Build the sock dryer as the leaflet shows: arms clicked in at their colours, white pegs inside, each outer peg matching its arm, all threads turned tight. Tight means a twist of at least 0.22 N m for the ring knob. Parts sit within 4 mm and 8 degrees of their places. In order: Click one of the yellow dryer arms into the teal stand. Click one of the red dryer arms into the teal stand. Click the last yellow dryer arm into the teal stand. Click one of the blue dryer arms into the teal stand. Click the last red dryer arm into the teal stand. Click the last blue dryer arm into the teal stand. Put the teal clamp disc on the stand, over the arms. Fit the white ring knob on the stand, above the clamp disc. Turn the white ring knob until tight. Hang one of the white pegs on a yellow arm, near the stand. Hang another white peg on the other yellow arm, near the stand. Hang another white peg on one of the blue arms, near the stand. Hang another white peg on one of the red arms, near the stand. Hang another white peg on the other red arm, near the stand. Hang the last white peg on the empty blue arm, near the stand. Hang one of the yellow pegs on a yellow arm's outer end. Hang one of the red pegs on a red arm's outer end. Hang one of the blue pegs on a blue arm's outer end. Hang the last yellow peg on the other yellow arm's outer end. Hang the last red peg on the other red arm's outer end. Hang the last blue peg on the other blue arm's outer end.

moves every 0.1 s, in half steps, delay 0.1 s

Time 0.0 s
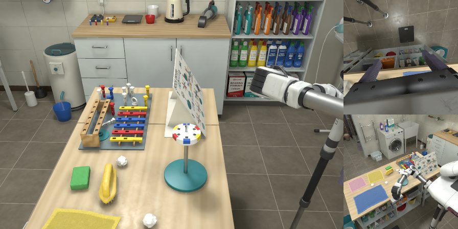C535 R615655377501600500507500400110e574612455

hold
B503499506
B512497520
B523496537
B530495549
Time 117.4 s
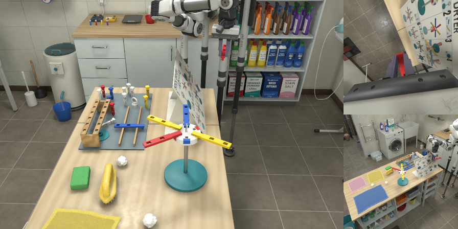C535 R558636561500600500403500523017e489601615

R500500498 B499501499
B491504495
B477510488
B465516481
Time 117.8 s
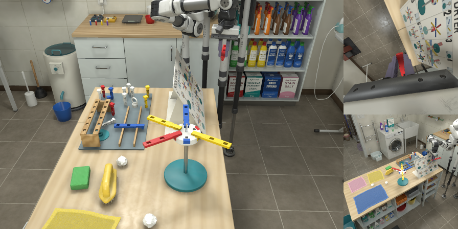C535 R558637561500600500403500524017e489601616

B459520477
B462518479
B473513485
R496502498 B489506493
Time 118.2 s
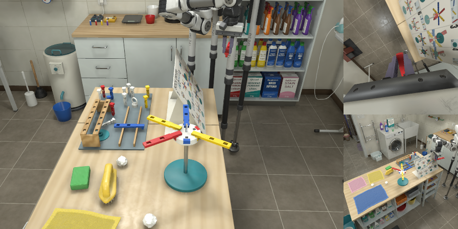C535 R564636570500600500404500529017e498601628

B499503498
B501505497
B498510494
B496516491
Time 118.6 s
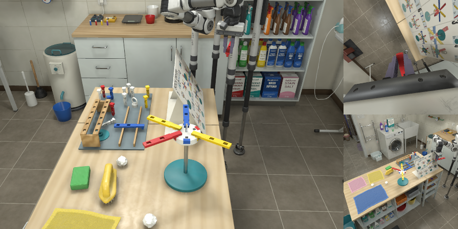C535 R565637571500600500405500531017e501601630

B494521489
B493525487
B493528484
B492532482
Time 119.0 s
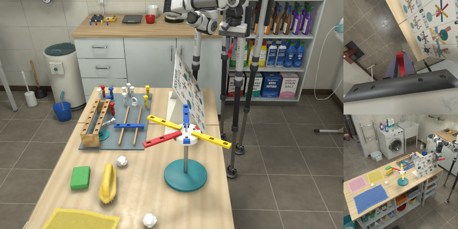C535 R567636568500600500406500534017e505601629

B491535481
B490537480
B490539478
B490542477
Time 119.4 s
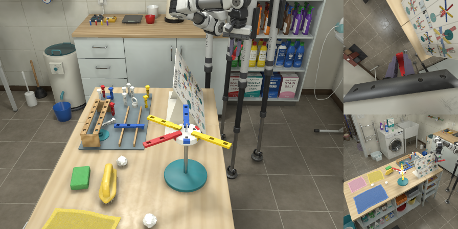C535 R571636562500600500408500539017e512601627

B490543476
B490543476
B490544476
B490544476
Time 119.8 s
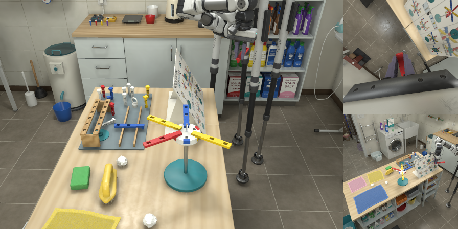C535 R575636554500600500411500546017e521601623

B490543476
B490541477
B490539478
B490537479
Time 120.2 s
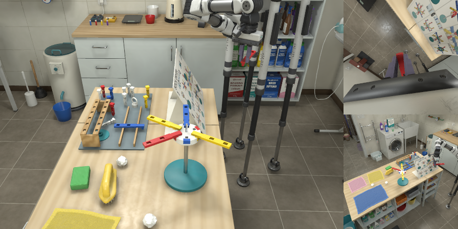C535 R578636546500600500415500552017e529601618

B491535481
B492532483
B493528485
B494524486
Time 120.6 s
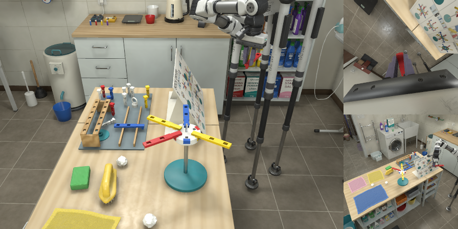C535 R581636539500600500418500557017e536601614

B495520488
B496516491
B497511494
B499506497
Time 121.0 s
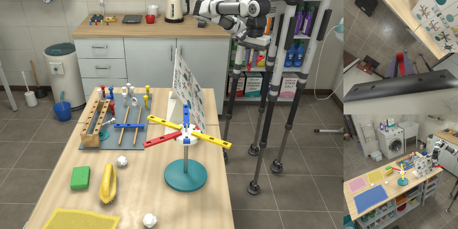C535 R582636535500600500420500560017e540601612

B500503499
B501503498
B502507496
B503512494
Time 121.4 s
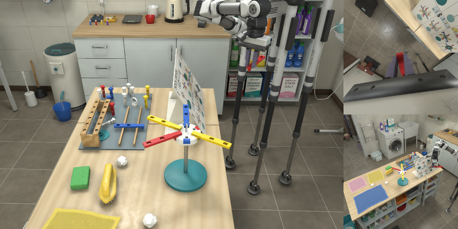C535 R582636534500600500421500561017e540601611

B504517492
B505521489
B507524487
B508527486
